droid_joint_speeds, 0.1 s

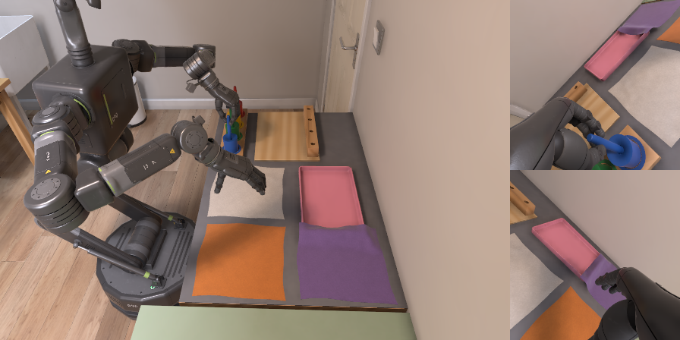R joints 99 61 -86 106 75 -65 33, 531 -262 212, 0 0 -100, 97 26 0, 96, tips 15 -12 123, 21 106 124, 4 106 125, -13 107 122, -28 104 102. L joints 70 45 -62 132 49 -96 67, 419 131 157, 0 0 -100, -99 14 0, 4, tips 15 -35 123, 23 -57 125, 6 -52 125, -10 -43 56, -22 -41 51. Torso joints 253. Base. Camera 696 -934 891, -13 73 -67, 99 14 -4

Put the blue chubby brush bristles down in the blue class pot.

[0.00, 0.00, 0.00, 0.00, 0.00, 0.00, 0.00, 0.00, 0.000, 0.000, 0.000, 0.000, 0.000, 0.000, 0.000, 0.000, 0.000, 0.000, 0.000, 0.000, 0.000, 0.000, 0.000, -0.10, 0.01, -0.07, 0.02, -0.14, 0.06, 0.03, 1.00, 0.000, 0.000, 0.000, 0.000, 0.000, 0.000, 0.000, 0.000, 0.000, 0.000, 0.000, 0.000, 0.000, 0.000, 0.000, 0.000, 0.000, 0.000, 0.00]
